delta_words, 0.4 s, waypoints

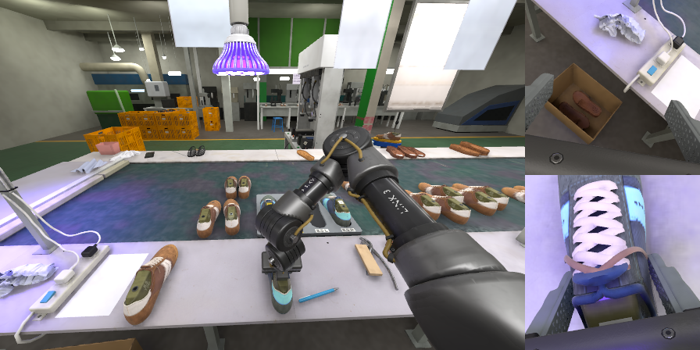R 52 540 390, -1 92 40, 100 0 3, 67. L -621 305 46, -42 62 66, 82 -5 57, 110. Base. Head -24 26. Camera 578, 0 44 90, 100 0 0

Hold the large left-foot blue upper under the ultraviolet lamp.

R right 0 tipaway 0 close 11 L right 0 B500500500
